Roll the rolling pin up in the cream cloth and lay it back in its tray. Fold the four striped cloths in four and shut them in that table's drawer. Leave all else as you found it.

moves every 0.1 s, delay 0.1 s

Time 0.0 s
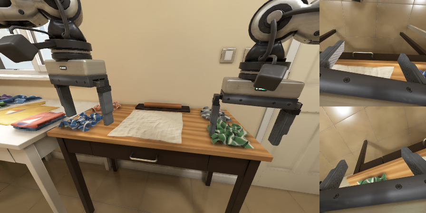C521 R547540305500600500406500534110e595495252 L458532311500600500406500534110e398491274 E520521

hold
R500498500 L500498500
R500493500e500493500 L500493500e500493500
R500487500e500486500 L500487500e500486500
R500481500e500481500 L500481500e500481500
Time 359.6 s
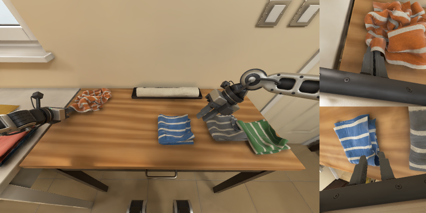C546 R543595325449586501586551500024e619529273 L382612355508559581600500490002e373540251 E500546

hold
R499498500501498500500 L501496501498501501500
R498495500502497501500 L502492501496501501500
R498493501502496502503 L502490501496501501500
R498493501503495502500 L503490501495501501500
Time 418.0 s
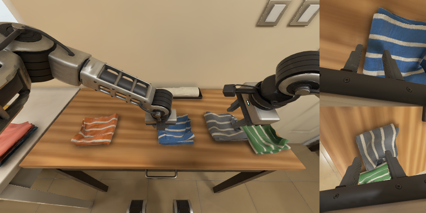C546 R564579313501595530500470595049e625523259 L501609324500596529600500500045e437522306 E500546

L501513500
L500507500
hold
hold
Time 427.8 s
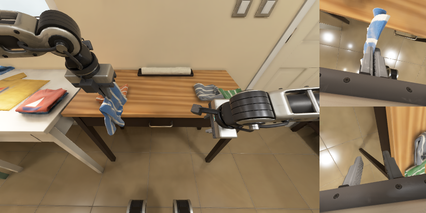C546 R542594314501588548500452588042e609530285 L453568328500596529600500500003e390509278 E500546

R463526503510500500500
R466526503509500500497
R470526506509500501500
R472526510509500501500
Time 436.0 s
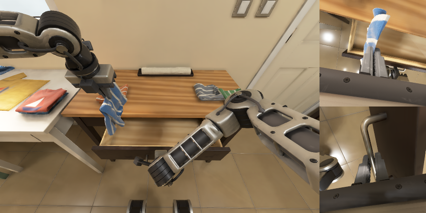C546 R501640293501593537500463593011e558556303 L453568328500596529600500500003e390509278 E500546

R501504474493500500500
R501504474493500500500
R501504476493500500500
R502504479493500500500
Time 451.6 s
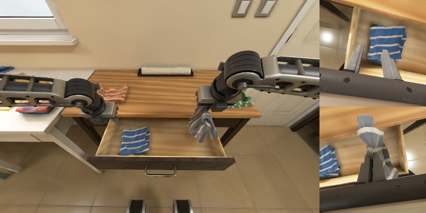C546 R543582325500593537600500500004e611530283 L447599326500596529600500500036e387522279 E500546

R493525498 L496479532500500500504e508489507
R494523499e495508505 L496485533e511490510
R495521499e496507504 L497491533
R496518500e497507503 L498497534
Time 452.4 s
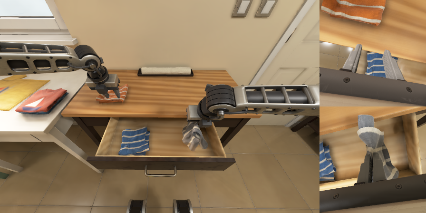C546 R538600324500593537600500500004e607538286 L445590356500596529600500500043e397519289 E500546

R498514500 L499510543500500500503
R498512500 L499510540
R498510501 L499510536
R499508501 L499508529
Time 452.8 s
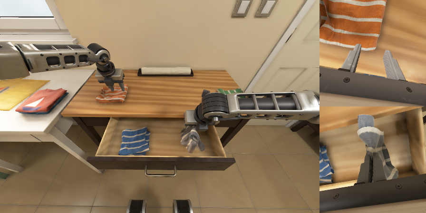C546 R537606324500593537600500500004e606541287 L444594375501596528600500500046e409525298 E500546

R499507500 L499506522
L499503512
hold
hold
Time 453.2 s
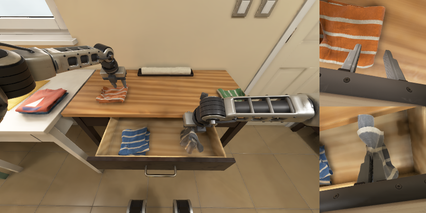C546 R536609325500593537600500500004e605543287 L444597384501596528600500500046e418530302 E500546

hold
hold
hold
R501506501 L500502502
R502513501 L499504503
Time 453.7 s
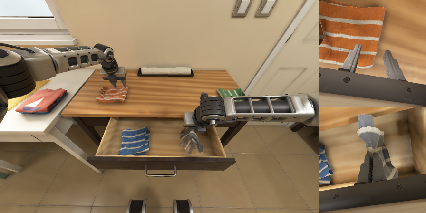C546 R536609325500593537600500500004e605543288 L444597384500596529600500500046e418530303 E500546

R502518500 L500506503
R502519500 L500506504
R501518501 L499507504
R501515501e497504501 L499508503
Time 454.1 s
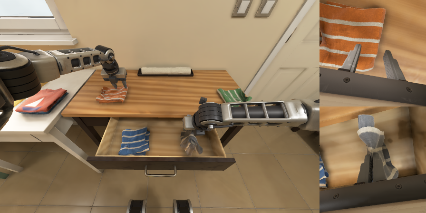C546 R537616325500593537600500500004e605546287 L444599386500596529600500500046e420532303 E500546

R497512500 L500508502
R493508500 L500507502
R488506501 L499508502
R484505501 L499509501
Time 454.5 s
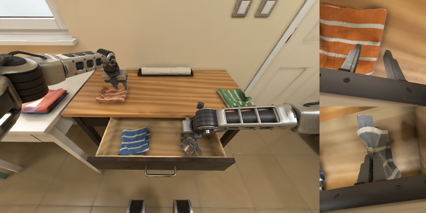C546 R536622325500593537600500500004e603549288 L444603387500596529600500500046e423534304 E500546

R481505501 L500509501
R479505501 L500509501
R479505500 L500509501
R480506500 L500508501
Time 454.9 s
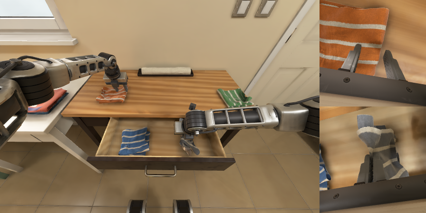C546 R528624325500593537600500500004e595552292 L443607388500596529600500500046e424537304 E500546

R482508501 L500507500
R483509501e483506507 L500507500
R484510500e484506506 L499507500
R484512500e483508505 L500507500
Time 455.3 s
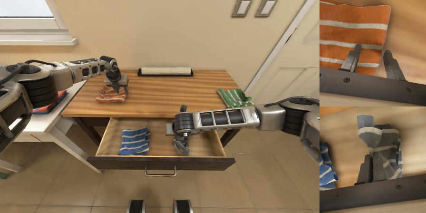C546 R519628326500593537600500500004e588555296 L443610388500596529600500500046e426539304 E500546

R484513500 L500506500
R485513500 L500505500
R486512500 L500504500
R486512500 L500503500
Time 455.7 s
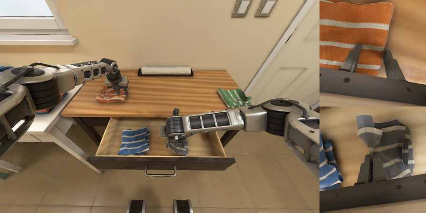C546 R512634326500593537600500500004e579560297 L443613388500596529600500500046e427541304 E500546

R486512500
R487511501
R487511500
R487512500
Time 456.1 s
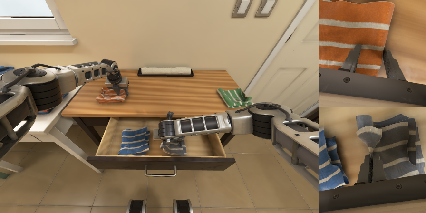C546 R506638326500593537600500500004e574563298 L443613388500596529600500500046e427541304 E500546

R488511501
R490510500
R492508500
R494506500
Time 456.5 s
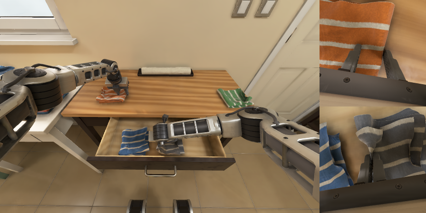C546 R501643326500593537600500500004e568566297 L443613388500596529600500500046e427541304 E500546

R496503500
hold
hold
L500501500
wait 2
L500502500
L500502500500500500492
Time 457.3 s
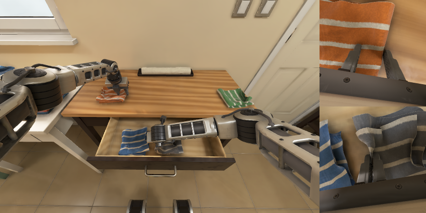C546 R499645326500593537600500500004e566567297 L443613388500596529600500500046e427541304 E500546

L499502500
L498502500500500500493
L496502500
L496502500500500500492
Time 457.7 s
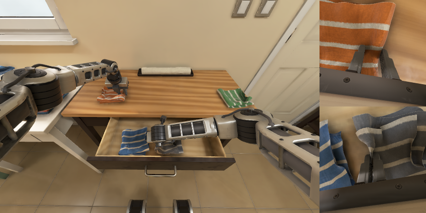C546 R499645326500593537600500500004e566567297 L443613388500596529600500500031e427541304 E500546

L495502500
L496502500500500500492
L496502500
L496503500500500500492
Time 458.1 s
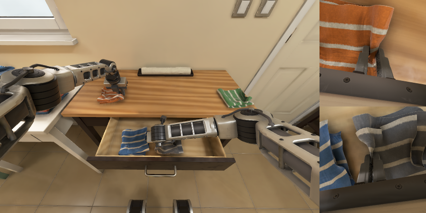C546 R499645326500593537600500500004e566567297 L441613388500596529600500500017e426541304 E500546

L496503500
L496503500
L495503500
L495503499
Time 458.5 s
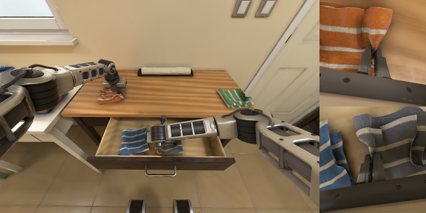C546 R499645326500593537600500500004e566567297 L440613388500596530600500500008e425541304 E500546

hold
L498504500
hold
hold
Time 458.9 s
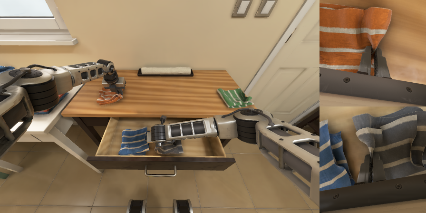C546 R499645326500593537600500500004e566567297 L439613388500595530600500500008e425541304 E500546

hold
R499500500500500500510 L499499500
R499500500500500500526 L499493500
L499487500500500500495
R499499500 L499482500
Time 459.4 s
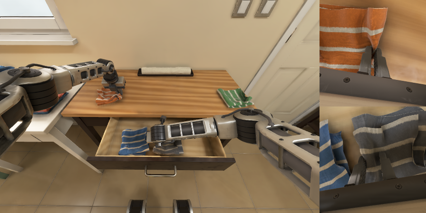C546 R499645326500593537600500500030e566567297 L439612388500596529600500500007e424540304 E500546

R495497500 L497477500
R492493500 L494472500
R491489500 L493469500
R491486499 L494468500
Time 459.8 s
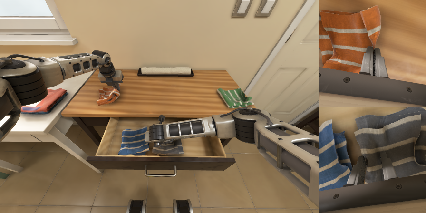C546 R497643326500593537600500500030e564566298 L437601388500596529600500500003e419533303 E500546

R495484499 L496467500
R501482499500500500503e503489505 L500466499
R505480498 L502467497
R507480498 L502469495
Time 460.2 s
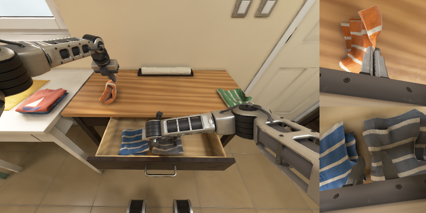C546 R495636326500593537600500500033e564564299 L435588388500596529600500500003e418527302 E500546

R507484498 L502474494
R509489498500501500503 L502480493
R511494499 L503487489
R513498500498500500500 L503492483
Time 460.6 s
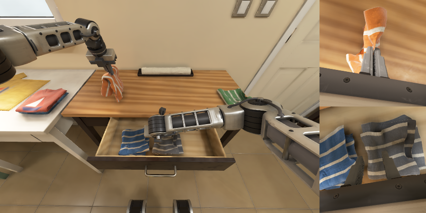C546 R499629325500593537600500500036e568560300 L436576385500596529600500500003e414521300 E500546

R516500500497499500500 L502495475
R520500500497500500505 L502495468
R522500499496500500500 L503496464
R523500499495500500500 L503497462
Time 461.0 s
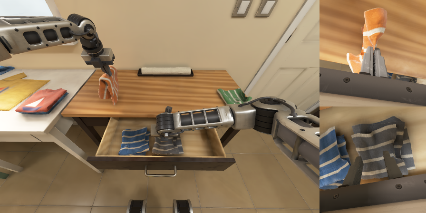C546 R507629324500594533600500500041e578558298 L438573373500595530600500500003e401516292 E500546

R522501499495500500500 L502498463
R520501500496500499504 L502498465e482493482
R516500500497500499500 L502498472
R512500499497500500500 L502498479
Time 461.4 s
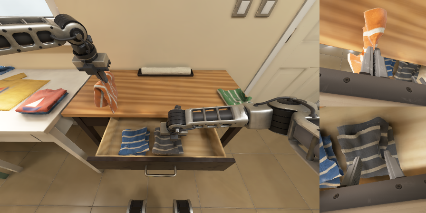C546 R515629324500596527600500500045e584557297 L438572358500595530600500500003e394514285 E500546

R507500500 L501499489
L500500497
hold
hold
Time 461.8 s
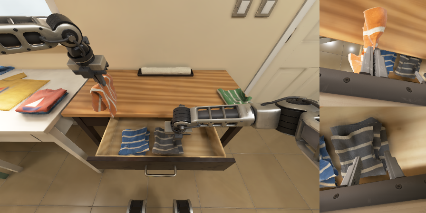C546 R519628324500597525600500500045e587556296 L439571353500596529600500500003e391514282 E500546

hold
hold
L500500501
hold
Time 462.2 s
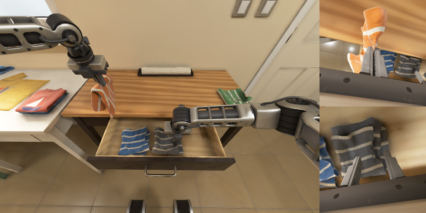C546 R519628324500597525600500500045e587556296 L439571353500596529600500500003e391514282 E500546

hold
hold
hold
hold
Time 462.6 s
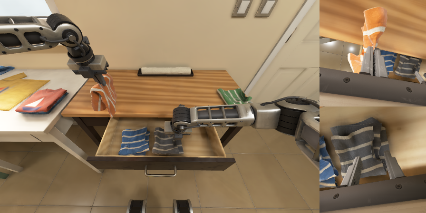C546 R519628324500597525600500500045e587556296 L439571353500596529600500500003e392514282 E500546

hold
hold
hold
hold
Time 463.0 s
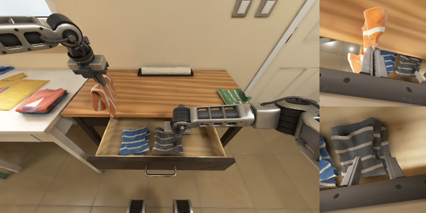C546 R519628324500597525600500500045e587556296 L439571353500596529600500500003e392514282 E500546

R500509498500500500497e498502500
R501518497500500500495e497506499
R501523496e497510497
R501523497e497510497
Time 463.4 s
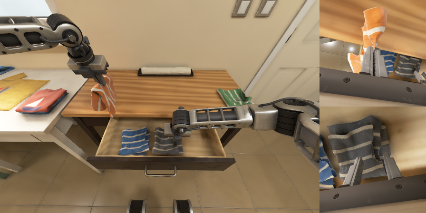C546 R519632323500597525600500500040e586557296 L439571353500596529600500500003e392514282 E500546

R501521498
R501517499
R501514498
R500513499
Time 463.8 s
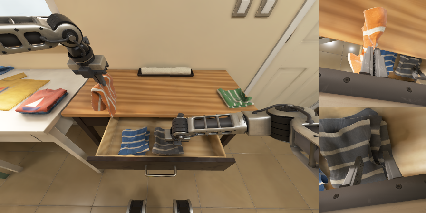C546 R519642322500597525600500500040e584562294 L439571353500596529600500500003e392514282 E500546

R500510500
R501507499
hold
hold
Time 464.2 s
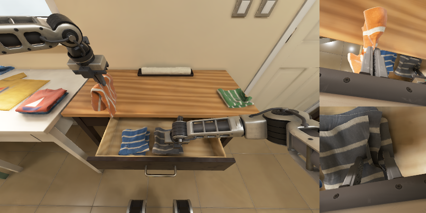C546 R519646322500597525600500500040e584564293 L439571353500596529600500500003e392514282 E500546

R500500501500500500490
hold
hold
hold
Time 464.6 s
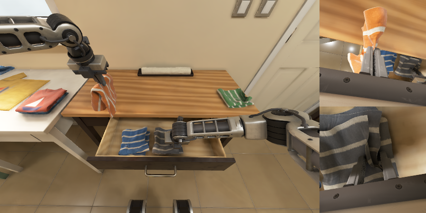C546 R520646322500597525600500500030e584564293 L439571353500596529600500500003e392514282 E500546

R500500500500500500490
hold
R500500500500500500490
hold
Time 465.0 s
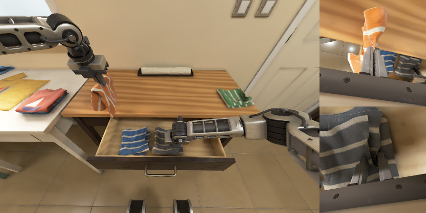C546 R520646322500597525600500500010e584564293 L439571353500596529600500500003e392514282 E500546

R500500500500500500497
hold
R500500500500500500505
hold
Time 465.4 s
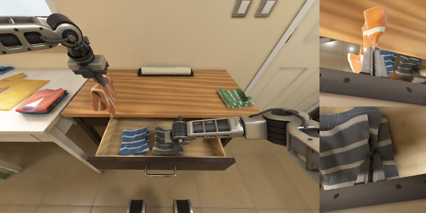C546 R520646322500597525600500500005e584564293 L439571353500596529600500500003e392514282 E500546

R500500500500500500495
R500500500500500500495
hold
hold
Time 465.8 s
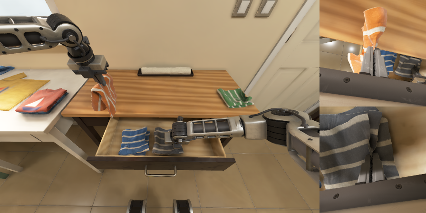C546 R519646322500597525600500500002e584564293 L439571353500596529600500500003e392514282 E500546

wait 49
R502500500500500504500
R504500500500500509500
R505500500500500514500 L501500500
R505499501500500516500
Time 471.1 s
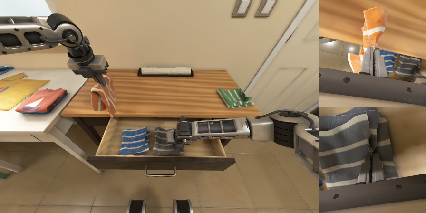C546 R521646322491597525600509500002e588564292 L439571353500596529600500500003e391514282 E500546

R506498501500500517500
R507499501500500518500
R507499500500500518500
R507498501500500517500e519493487
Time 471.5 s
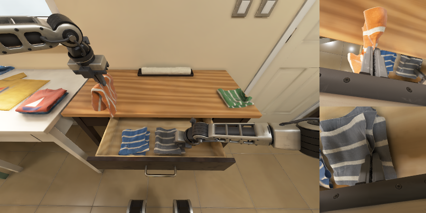C546 R524646323463590525592538500002e602563282 L439571353500596529600500500003e392514282 E500546

R506498501500500514500
R504498501500500510500
R502500500500500505500
R501500500
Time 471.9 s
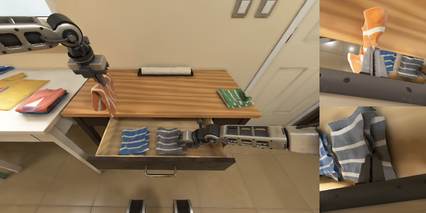C546 R526645323450583525585552500002e606560279 L439571353500596529600500500003e392514282 E500546

hold
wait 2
R500500500500500500509
R500499500500500500520
hold
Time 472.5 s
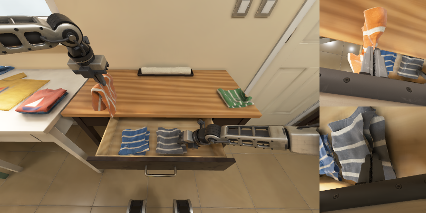C546 R526645323449583525585552500009e606560279 L439571353500596529600500500003e392514282 E500546

R501499501
R505499500
R510499500
R515500500
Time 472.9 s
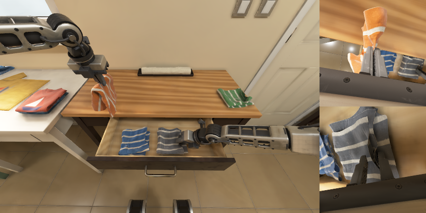C546 R527645323450583525585552500022e607560278 L439571353500596529600500500003e392514282 E500546

R517500500
R515500500
R511499500500500500508
R504496499500500497500
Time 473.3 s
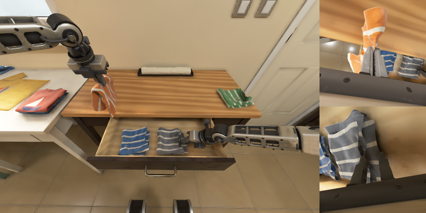C546 R533644323450583525585552500022e610557276 L439571353500596529600500500003e392514282 E500546

R498492499500500493515
R495485499500500489500e496494508
R493479499500500485508
R493477499500500483500
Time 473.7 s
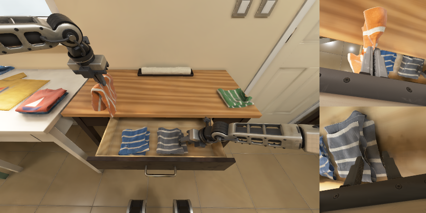C546 R534641322458587525590544500038e610555277 L439571353500596529600500500003e392514282 E500546

R493477499500500483509
R494479499500500485500
R496484499500500489500
R498492500500500494500
